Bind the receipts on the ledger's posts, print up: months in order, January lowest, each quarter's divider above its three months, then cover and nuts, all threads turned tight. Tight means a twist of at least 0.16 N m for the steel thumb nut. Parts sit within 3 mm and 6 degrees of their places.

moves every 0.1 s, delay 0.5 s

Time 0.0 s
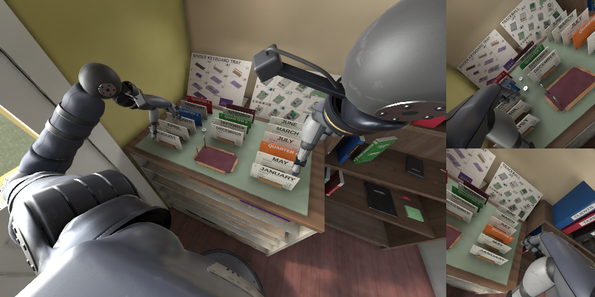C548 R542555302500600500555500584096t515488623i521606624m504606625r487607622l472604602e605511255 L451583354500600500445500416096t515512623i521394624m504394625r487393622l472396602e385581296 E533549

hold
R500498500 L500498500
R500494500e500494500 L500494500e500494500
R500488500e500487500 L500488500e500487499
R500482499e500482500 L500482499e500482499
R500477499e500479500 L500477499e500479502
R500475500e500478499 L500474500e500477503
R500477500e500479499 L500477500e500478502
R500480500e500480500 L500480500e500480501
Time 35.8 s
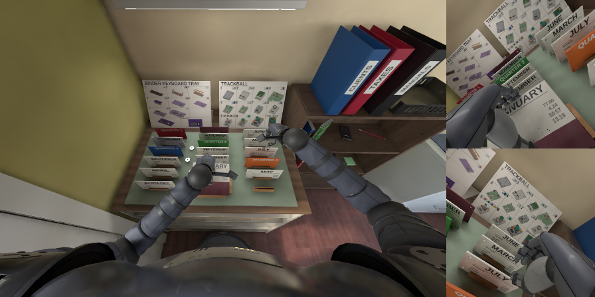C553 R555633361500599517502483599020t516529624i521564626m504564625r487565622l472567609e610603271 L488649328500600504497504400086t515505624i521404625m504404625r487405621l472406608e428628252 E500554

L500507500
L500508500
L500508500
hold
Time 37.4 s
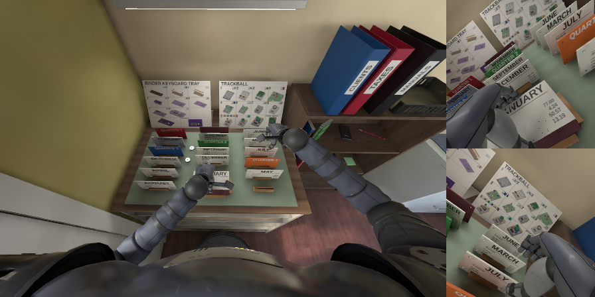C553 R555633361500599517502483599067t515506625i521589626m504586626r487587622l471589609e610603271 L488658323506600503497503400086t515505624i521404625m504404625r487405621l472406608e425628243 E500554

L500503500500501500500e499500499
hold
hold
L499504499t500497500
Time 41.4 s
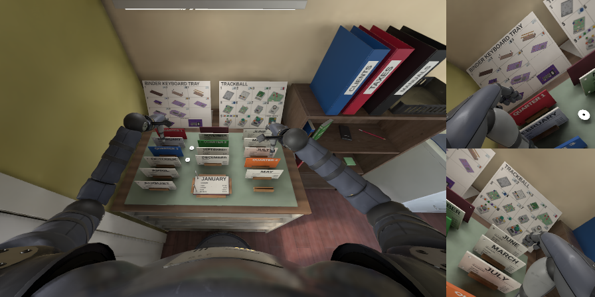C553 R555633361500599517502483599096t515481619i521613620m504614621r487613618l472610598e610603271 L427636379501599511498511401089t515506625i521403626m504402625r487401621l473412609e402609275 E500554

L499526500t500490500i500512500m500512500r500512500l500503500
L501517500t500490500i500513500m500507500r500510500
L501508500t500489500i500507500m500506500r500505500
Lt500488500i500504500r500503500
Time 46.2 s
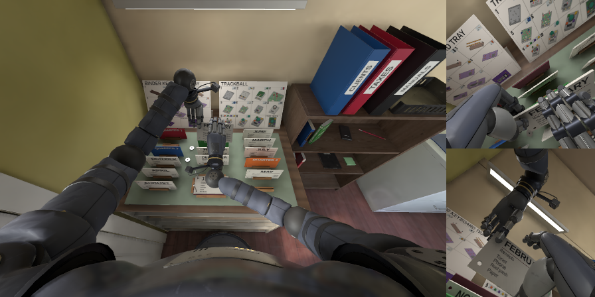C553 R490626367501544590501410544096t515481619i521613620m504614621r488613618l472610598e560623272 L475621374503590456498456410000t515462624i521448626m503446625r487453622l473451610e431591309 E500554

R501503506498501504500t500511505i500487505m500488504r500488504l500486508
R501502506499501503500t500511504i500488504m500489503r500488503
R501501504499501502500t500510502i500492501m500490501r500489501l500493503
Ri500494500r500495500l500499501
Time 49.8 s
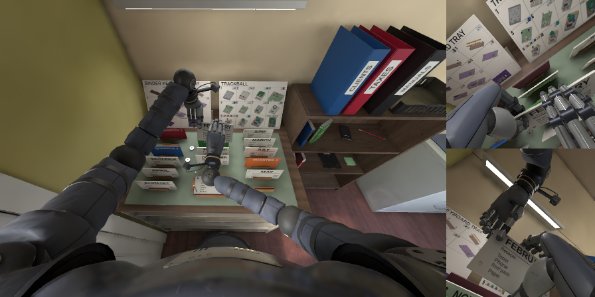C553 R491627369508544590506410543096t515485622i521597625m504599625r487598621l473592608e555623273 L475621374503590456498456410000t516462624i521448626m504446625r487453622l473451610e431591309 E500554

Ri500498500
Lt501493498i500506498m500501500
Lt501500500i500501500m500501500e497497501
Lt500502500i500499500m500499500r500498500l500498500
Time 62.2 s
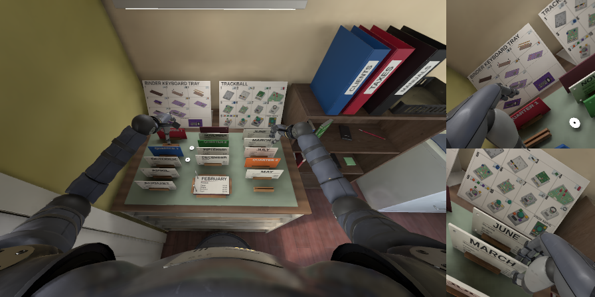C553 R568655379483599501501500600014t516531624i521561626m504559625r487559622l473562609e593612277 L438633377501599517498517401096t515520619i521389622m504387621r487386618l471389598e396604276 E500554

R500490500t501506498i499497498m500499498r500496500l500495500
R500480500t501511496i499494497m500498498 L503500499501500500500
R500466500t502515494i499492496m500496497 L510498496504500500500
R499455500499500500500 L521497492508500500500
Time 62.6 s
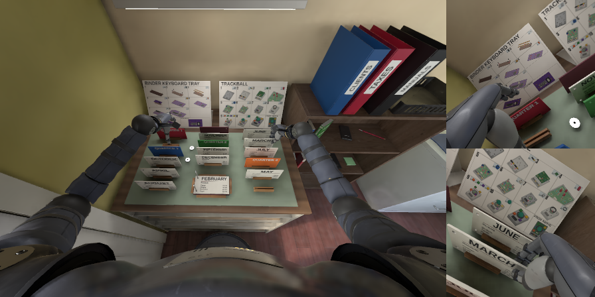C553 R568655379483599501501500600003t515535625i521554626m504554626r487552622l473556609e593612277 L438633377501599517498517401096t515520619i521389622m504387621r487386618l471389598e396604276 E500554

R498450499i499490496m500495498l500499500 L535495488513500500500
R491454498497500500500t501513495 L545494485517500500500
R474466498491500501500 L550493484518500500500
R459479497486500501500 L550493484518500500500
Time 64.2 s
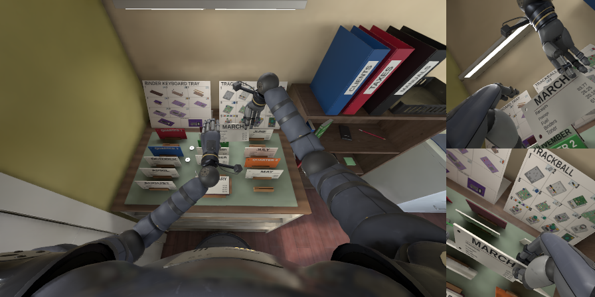C553 R525622374482588456502545589000t515538624i520553625m504552625r487547622l473549609e571593307 L496624361501560580499580440096t515520619i521389622m504387621r487386618l471389598e432628257 E500554

L499499500
hold
hold
Rt500513496
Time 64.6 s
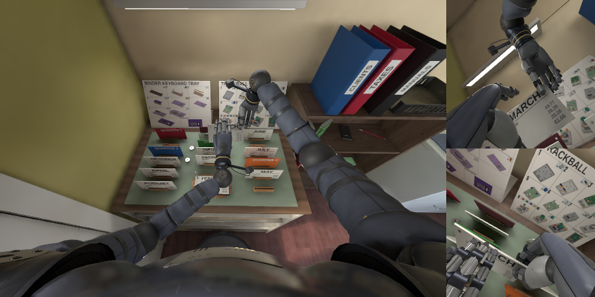C553 R520622373482585451502550587000t515538624i520553626m504552625r487547622l473549609e569590309 L505627366501550587499587450096t515520619i521389622m504387621r487386618l471389598e440627262 E500554

hold
R500500500
hold
L501500500
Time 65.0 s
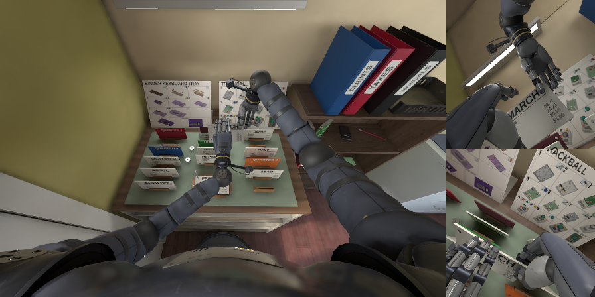C553 R521622373482585451502550587000t515538624i520553625m504552625r487547622l473549609e569590309 L505627367501550587499587450096t515520619i521389622m504387621r487386618l471389598e440627263 E500554

hold
R500499500 Lt500497501i500503501m500502501r500502501l500506504
R500499500 L499502503500501498500t500489505i500516504m500511504r500510504l501514508
L499504508500503495500t500489505i500516503m500512504r500511504l501513508
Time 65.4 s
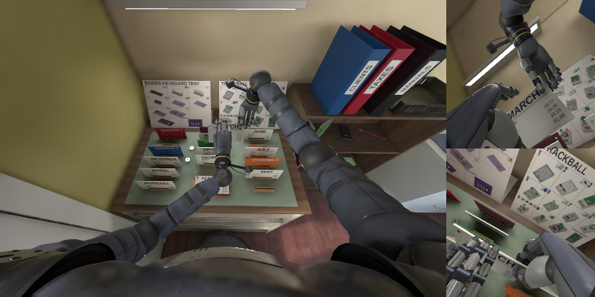C553 R521622374482585451502550587000t514538624i520553625m503552625r487547622l473549609e569590309 L505627367502550587499587450096t515520619i521389622m504387621r487386618l471389598e440627263 E500554

L499504509500503494500t500491504i500511501m500511503r500510503l501507504
L499503506500502495500t500493502m500511501r500511501
L500502503t500504499i500493499m500505500r500505500l500502501
L500501501501500499500m500504500r500504500l500503502
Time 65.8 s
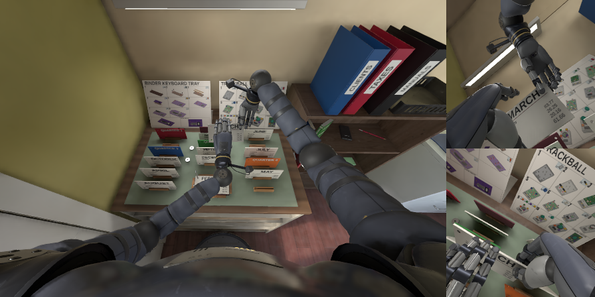C553 R521622374482585451502550587000t514538624i520553625m503552625r487547622l473549609e569590309 L505627367502550587499587450096t515518619i521393623m504388622r487387618l471392600e440627263 E500554

L500500500t501496501i500501500m500499500r500504500
Lt500492502
Lt501500500i500501500m500501500r500501500
Lt500499501m500499500l500501500
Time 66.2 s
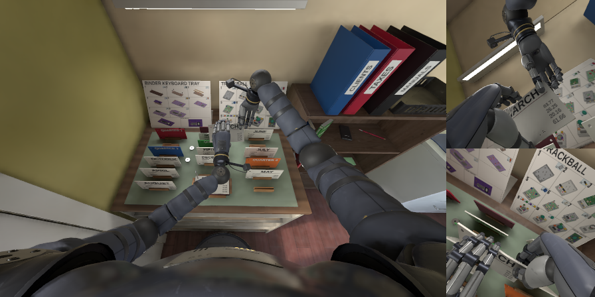C553 R521622374482585451502550587000t515538624i520553626m503552625r487547622l473549609e569590309 L505629370509550586504586450089t514509624i521406626m504403626r487402622l473402606e439626264 E500554

Rt500511496i500492497m501496498 Lt500496501i500501500m500501500l500501501
Rt500505498i500497499m500498499 Li500502500
Rt500499500i500501500m500501500e504496502
Rt500498500i499502500m500502500r500502500l500502500
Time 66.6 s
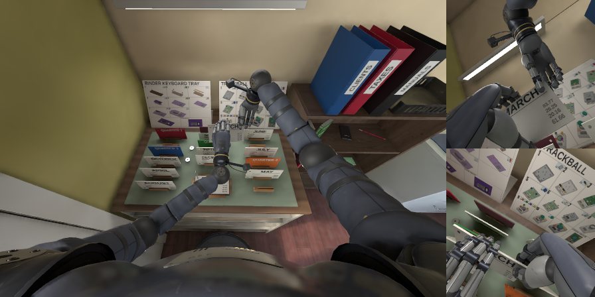C553 R521622374482585451502550587000t514538624i520553626m503552625r487547622l473549609e569590309 L505629370509549587505587451089t515508624i521404626m504404626r487405622l472405607e439626265 E500554

Rt500497500i500503500m500503500r500504500l500504500
Rt500496500i500504500m500504500r500505500l500505500
Rt500492500i500510500m500510500r500516501l498514501
Rt500495500r500513500l499513500
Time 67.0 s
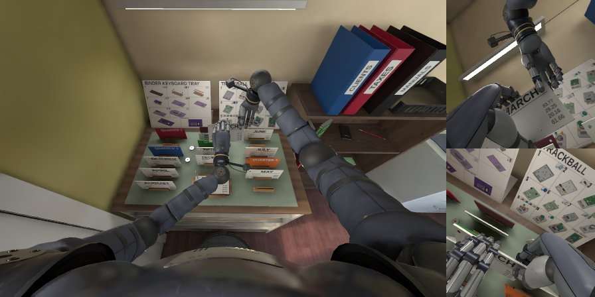C553 R521622374482585451502550587000t514537624i521553626m504552625r487547622l473549609e569590309 L505629370509549587505587451089t515508624i521404626m504404626r487404622l472406607e439626265 E500554

Ri500506500r500510499l500508500
Rt501500500r500504499l501505499
hold
R500499500
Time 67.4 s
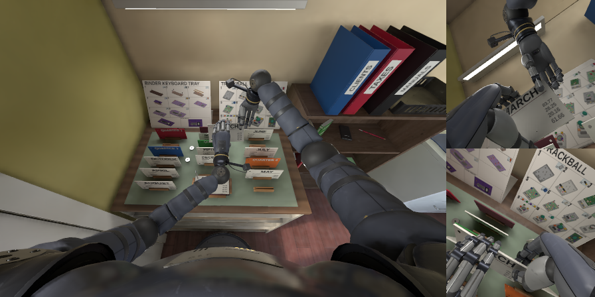C553 R521622374482585451502550587008t514533624i521557626m504556625r487552622l473553609e570589309 L505629370509549587505587451088t515507624i521403625m504404626r487404622l472407608e439626265 E500554

R500499501e503496502
R501493504
R504487506e503487506
R511486505504500499500e512491502 L499501497497500500500
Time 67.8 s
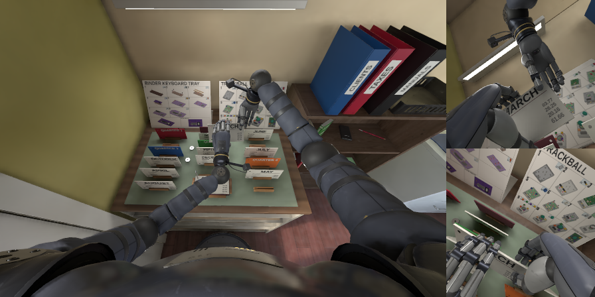C553 R521622374482585451502550587020t515529624i520564626m504564625r487565621l473565609e570589309 L505629370509549587505587451088t515507624i521403625m504404626r487404622l472407608e439626265 E500554

R521489502510500497500 L497502494494500501500
R527499494515499496500 L494503487491500502500t499498501
R529510485517499496500 L492505481486500502500
R528516481517499495500 L490506478483500503500
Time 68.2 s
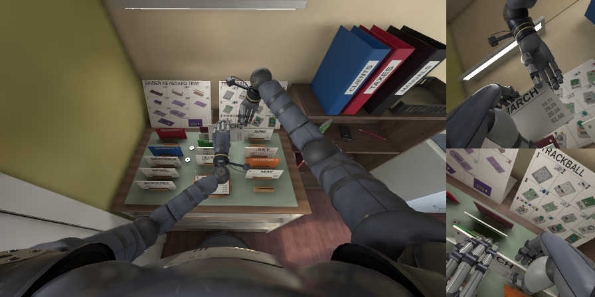C553 R521620375482585451502550587020t515530624i520564626m504564625r487565622l473567609e571587310 L505629370509549587505587451088t515507624i521403625m504404626r487404622l472407608e439626265 E500554

R528517481518499495500 L490506478483500503500
R528518482518499495500 L489506479482500503500
R528518482517499496500 L489507479482500503500e492500497
R527517482517499496500 L490507479482500503500e486497507
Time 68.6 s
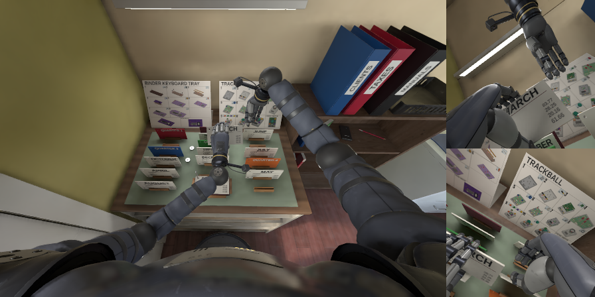C553 R531618375486593466503534594020t515530624i520564626m504564625r487565622l473567609e580587307 L503631366508559581503581441089t515508624i521403625m504404626r487404622l472407608e438627261 E500554

R526517483517500496500 L491507479482500504500e485495512
R521514486513500496500 L490507479482500504500e492497508
R514509491508500497500 L489508479481500503500e497499503
R507504496504500499500 L489508480481499503500e500499502
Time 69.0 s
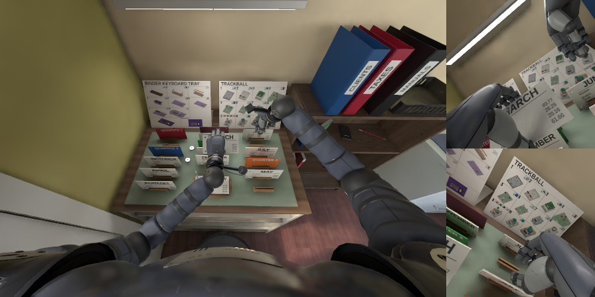C553 R544626368494600493503507600020t515530624i520565626m504564625r487565622l473567609e598597292 L498635356505578562500562422089t515508624i521403625m504404626r487404622l472407608e435628256 E500554

L489508480482499503500
R500501500 L490512477484500503500
L491518473485500503500
L494518476490500502500
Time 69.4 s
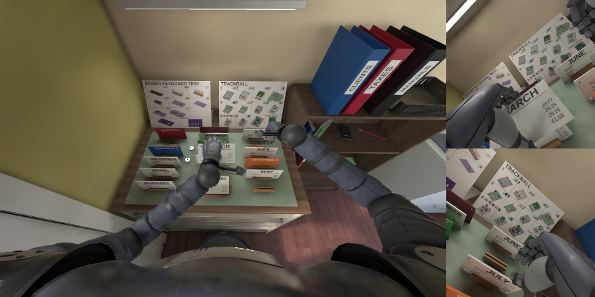C553 R554632362500599515502485599020t515530624i520565626m504564625r487565622l473567609e610600275 L494638346501592538497538408089t515507624i521403625m504404626r487404622l472407608e430627258 E500554

L498514483
L500509491
hold
hold
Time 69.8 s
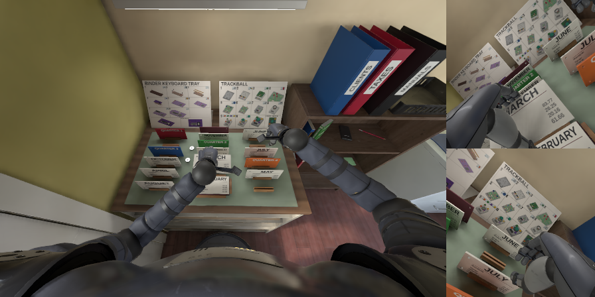C553 R555633361500598517502483598020t515530624i520565626m504564625r487565622l473567609e612600272 L489644334496599513497513401089t515507624i521403625m504404626r487404622l472407608e430627258 E500554

hold
hold
hold
hold
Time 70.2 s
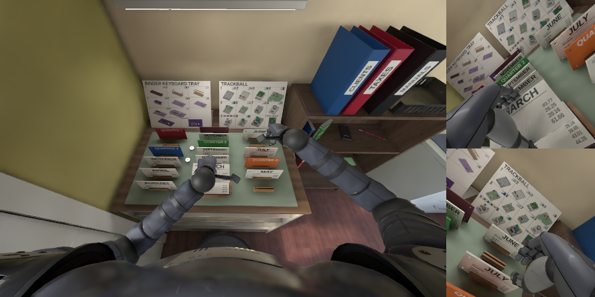C553 R555633361500598517502483598020t515530624i520565626m504564625r487565622l473567609e612600272 L488649328495600507496507400089t515507624i521403625m504404626r487404622l472407608e428628253 E500554

R499499500
hold
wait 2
L500500491497500497500
L500500483494501495500
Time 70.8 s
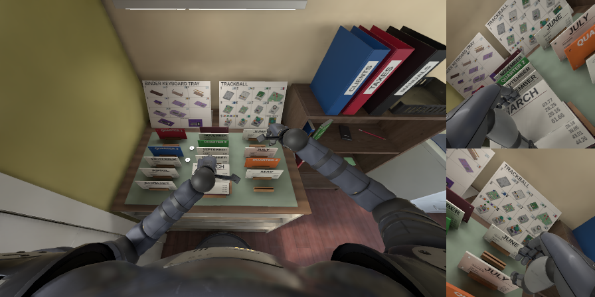C553 R555633361500599517502483598020t515530624i520565626m504564625r487565622l473567609e612600272 L488649328495600507496507400089t515507624i521403625m504404626r487404622l472407608e428628253 E500554

R500500499 L499502486496501496500
L499504493498500498500
L500505498499500499500
L501506500
L500508500
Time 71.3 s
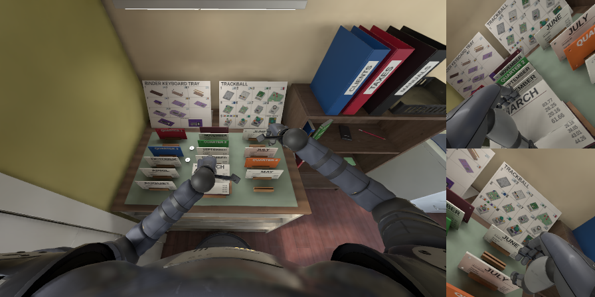C553 R555633361500599517502483598020t515530624i520565626m504564625r487565622l473567609e612600272 L488649326497600505496505400089t515507624i521403625m504404626r487404622l472407608e428628252 E500554

L500508500
L500505500
hold
hold
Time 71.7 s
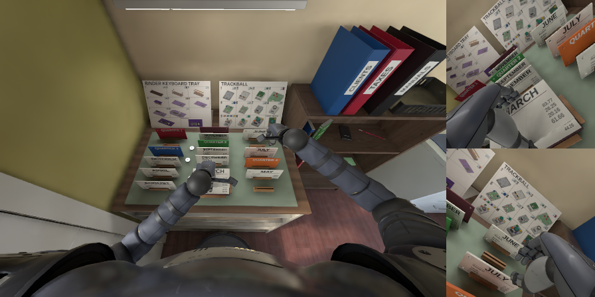C553 R555633361500598517502483598020t515530624i520565626m504564625r487565622l473567609e612600272 L488651323501600501496501400089t515507624i521403625m504404626r487404622l472407608e427628249 E500554

Rt500496500i501503500m500504500r500503500l500504500 L500501500
Rt500488500i501512500m500512500r500511500l500512500 L500504500
Rt500480500i500520500m500515500r500518500l499519500 L500510500
Rt500475500i500525500m500520501r500524500l499522498 L500516500e496500498
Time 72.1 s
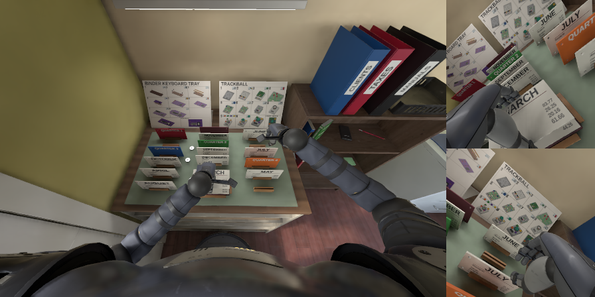C553 R555633361500599517502483598020t515530624i520565626m504564625r487565622l473567609e612600272 L488654323501600501496501400089t515507624i521403625m504404626r487404622l472407608e426628248 E500554

Rt500473500i500526500m500525501r501522501l500522495 L500523499e496500496
Rt500475497i500522497m500528498r500527498l500521491 L500527500e497500494
Rt500480495i500519494m500525495r500522495l501514492 L500526500e499500495
Rt500487495i500512494 L500520499e499500496
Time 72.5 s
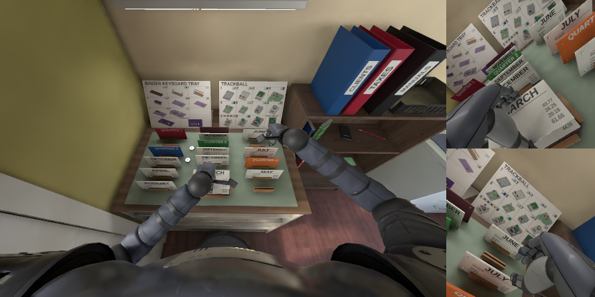C553 R555633361500599517502483598028t515525624i521568626m504569625r487569622l473571609e612600272 L488655323501600501496501400089t515507624i521403625m504404626r487404622l472407608e426628248 E500554

Ri500511495l500505497 L500510499
Ri500508496 L500503500
Rr500501500
Rl499504497 Lt501497500
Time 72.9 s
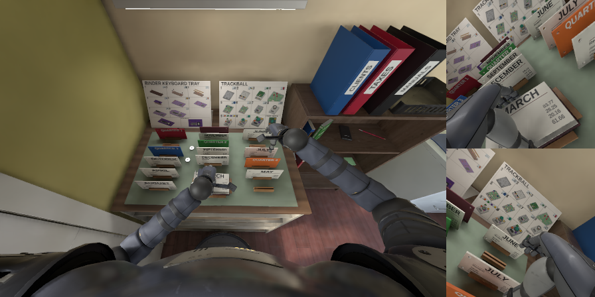C553 R555633361500599517502483598092t515493624i521602625m504598626r488599622l472601604e612600272 L488664323501600501496501400089t514507624i521403625m504405626r487404622l472407608e425628246 E500554

hold
hold
Rl499503498 Lt501497501i500503500m500501500l500501501
R500500501
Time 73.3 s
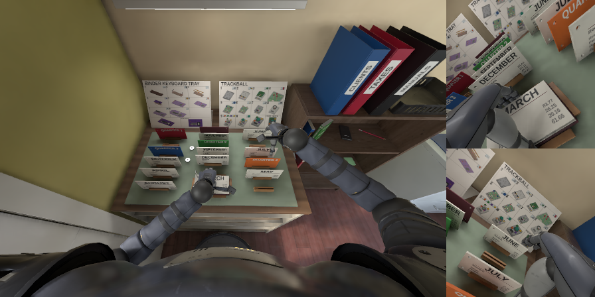C553 R555633361500598517502483598096t515481620i521610622m504613622r487613617l473607600e612600272 L488669323501600502496502400089t514507624i521403625m504404625r487404622l472407608e425628245 E500554

hold
Rl500500499
Rl500499500
hold
